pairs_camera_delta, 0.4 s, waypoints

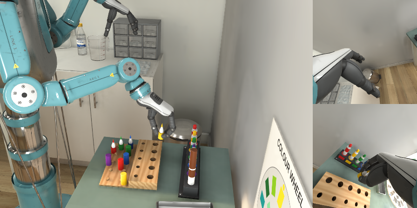R 13 88 943, -2 89 45, 95 16 -28, 9, tips 15 36 124, 24 61 125, 6 60 124. L -139 -281 1191, -2 89 45, -94 14 -30, 96, tips 15 12 123, 21 -106 124, 4 -106 125. Base. Camera 630, 2 -89 -45

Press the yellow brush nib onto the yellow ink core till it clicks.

R: position x=+87 y=-27 z=+12 rotation rx=+0.0 ry=-0.5 rz=-0.2 grip=-9 thumb thumb_x=+2 thumb_y=+17 thumb_z=-6 index index_x=-2 index_y=-10 index_z=-3 middle middle_x=+0 middle_y=-8 middle_z=-4 | L: position x=+0 y=+0 z=+0
